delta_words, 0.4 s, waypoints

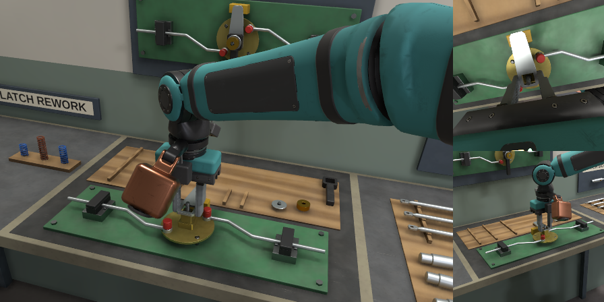R -52 417 583, 0 100 0, 97 0 -25, 35. Camera 480, 2 45 89, 100 -5 0

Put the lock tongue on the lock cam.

R right 1 down 2 tipaway 0 close 35
